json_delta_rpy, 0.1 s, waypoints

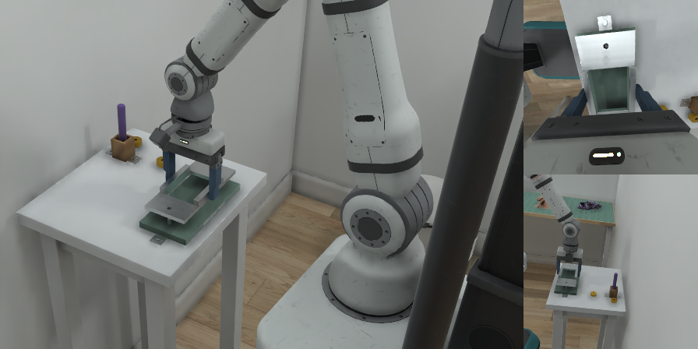R 437 1 55, 0 0 -100, 99 10 0, 84. Base. Camera -211 815 803, 43 -70 -57, -83 -55 5

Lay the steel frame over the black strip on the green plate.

{"arm": {"position": {"x": 0.4, "y": 0.0, "z": -9.9}, "rotation": {"roll": 0.2, "pitch": -0.1, "yaw": 0.7}, "grip": 0.67}, "base": {"forward": 0.1, "left": 0.0, "turn_left": 0.0}}
